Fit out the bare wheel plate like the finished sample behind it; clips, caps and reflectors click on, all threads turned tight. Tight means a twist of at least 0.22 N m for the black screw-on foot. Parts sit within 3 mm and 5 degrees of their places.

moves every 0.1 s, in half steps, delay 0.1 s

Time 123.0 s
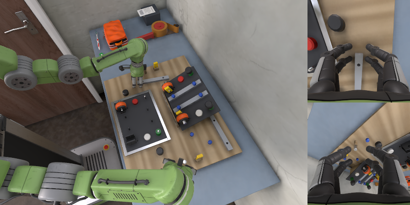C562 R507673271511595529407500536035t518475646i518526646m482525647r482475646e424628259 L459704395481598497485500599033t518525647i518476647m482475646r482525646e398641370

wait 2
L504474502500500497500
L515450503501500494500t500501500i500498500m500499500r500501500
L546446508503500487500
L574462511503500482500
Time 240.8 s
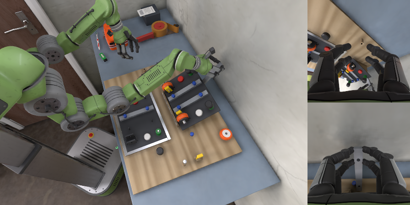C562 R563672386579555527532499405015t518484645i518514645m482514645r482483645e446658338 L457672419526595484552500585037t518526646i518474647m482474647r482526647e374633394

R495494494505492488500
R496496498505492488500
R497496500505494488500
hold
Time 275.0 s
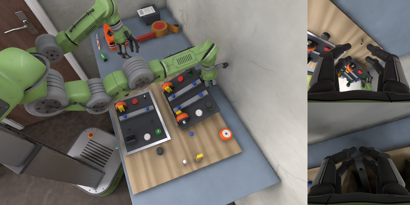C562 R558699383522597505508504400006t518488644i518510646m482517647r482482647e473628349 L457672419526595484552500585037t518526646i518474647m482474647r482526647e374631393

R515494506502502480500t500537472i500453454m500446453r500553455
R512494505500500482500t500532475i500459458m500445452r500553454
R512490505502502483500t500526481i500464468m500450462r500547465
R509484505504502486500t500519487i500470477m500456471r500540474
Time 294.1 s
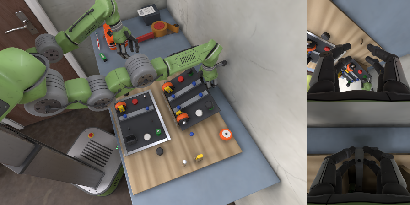C562 R556700383514599504534499406015t519486645i518517646m482516646r482485645e476626349 L457672419526595484552500585037t518526646i518474647m482474647r482526647e374631393

hold
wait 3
R493496498
hold
hold
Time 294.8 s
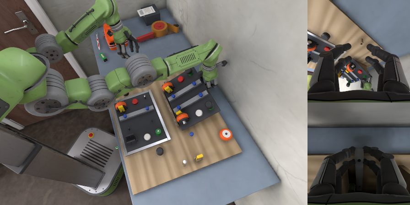C562 R555699382514599504534499406015t519486645i518517646m482516646r482485645e476626349 L457672419526595484552500585037t518526646i518474647m482474647r482526647e374631393

hold
R500494482500514503500
R506490466499526506500
R504490473498524504500
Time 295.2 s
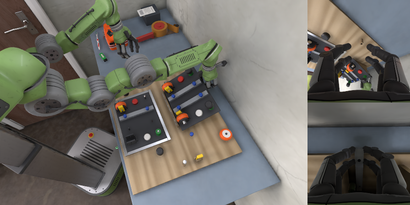C562 R556699380513599503528500404015t519486645i518517646m482516646r482485645e477625348 L457672419526595484552500585037t518526646i518474647m482474647r482526647e374631393

R496494495
R492496506
R494494505
R498490501502502496500
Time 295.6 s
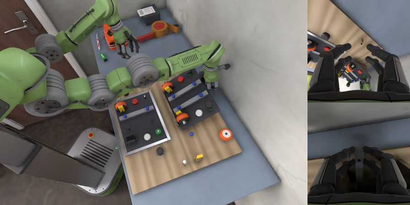C562 R556699379512599502521499402015t519486645i518517646m482516646r482485645e478624349 L457672419526595484552500585037t518526646i518474647m482474647r482526647e374631393

R502486499502504490500
R505482496503506487500
R505480496503506487500
R505480496504506489500
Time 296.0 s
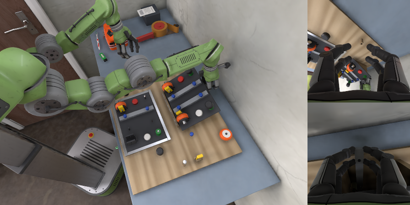C562 R557696379517599502519499402015t518486645i518517646m482516646r482486645e475626348 L457672419526595484552500585037t518526646i518474647m482474647r482526647e374631393

R503484495502506490500
R504488492
R501494492
R499500490500502503500
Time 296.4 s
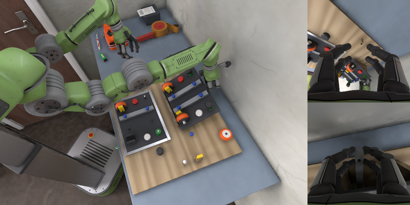C562 R559694378523597503516499401015t518486645i518517646m482516646r482485645e473627347 L457672419526595484552500585037t518526646i518474647m482474647r482526647e374631393

R495506488499500506500
R491514492497498513500
R485522497497498518500
R487514500497498513500
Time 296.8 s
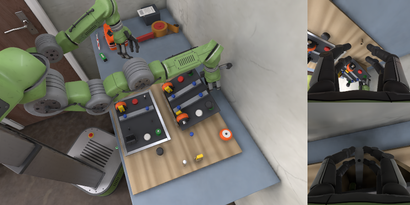C562 R559696376517598502516499401015t519486645i518517646m482516646r482485645e476625347 L457672419526595484552500585037t518526646i518474647m482474647r482526647e374631393

R492504499
hold
hold
hold
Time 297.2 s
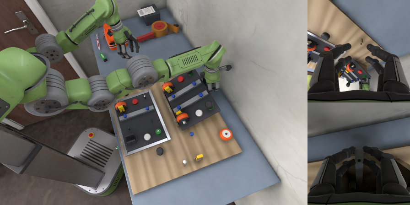C562 R558698377514599502517499401015t519486645i518517646m482516646r482485645e477625347 L457672419526595484552500585037t518526646i518474647m482474647r482526647e374631393

hold
hold
R495496504
R492496509
R492496509
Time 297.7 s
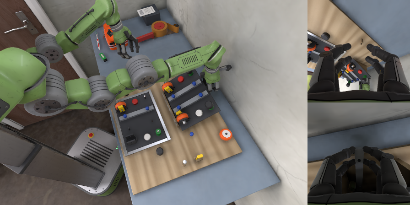C562 R558698377514599502517499401015t519486645i518517646m482516646r482485645e477625347 L457672419526595484552500585037t518526646i518474647m482474647r482526647e374631393

R492496506
R494494502
R496492501500500497500
R502486499502502493500
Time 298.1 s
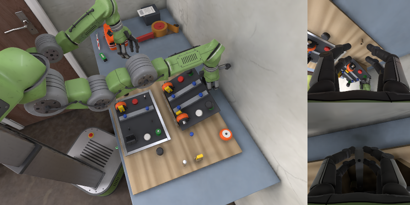C562 R557697378514599502517499401015t518486645i518517646m482516646r482485645e477625348 L457672419526595484552500585037t518526646i518474647m482474647r482526647e374631393

R504480499503504487500
R505478496504506486500
R505480496503506487500
R507480496503506487500
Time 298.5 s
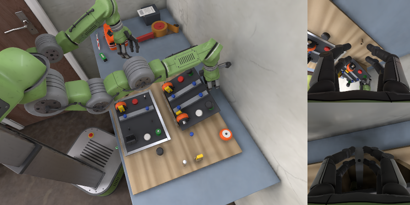C562 R559695378521598503515499401015t518486645i518517646m482517646r482486645e474627347 L457672419526595484552500585037t518526646i518474647m482474647r482526647e374631393

R507482499501504489500
R506486498501504492500
R505488496502504493500
R502490493
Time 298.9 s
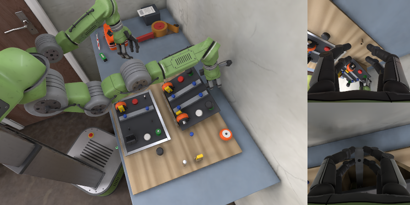C562 R561692378528596503513499401015t518486645i518517646m482516646r482485645e471629346 L457672419526595484552500585037t518526646i518474647m482474647r482526647e374631393

R499496490
R497502490500500503500
R494506490498500507500
R489510493498500510500
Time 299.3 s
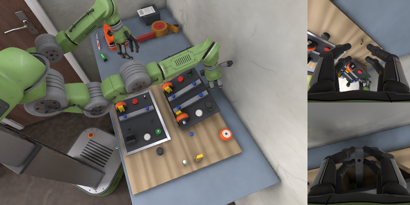C562 R562691377530595503512500401015t519486645i518517646m482516646r482485645e471629345 L457672419526595484552500585037t518526646i518474647m482474647r482526647e374631393

R485516497499498514500
R482522500497498518500
R483520498498498520500
R487514497
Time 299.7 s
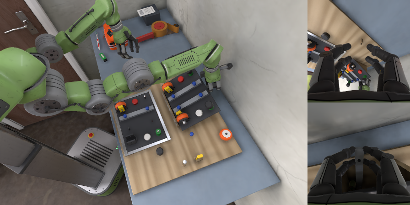C562 R559695376521598502513499401015t519486645i518517646m482516646r482485645e474626346 L457672419526595484552500585037t518526646i518474647m482474647r482526647e374631393

R493504498
R494498499500500500500
hold
hold
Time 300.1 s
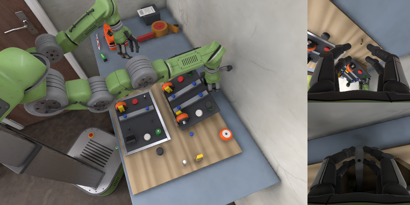C562 R558697376515599502513500401015t519486645i518517646m482516646r482485645e477625347 L457672419526595484552500585037t518526646i518474647m482474647r482526647e374631393

hold
R495496504
R494494508
R492494509
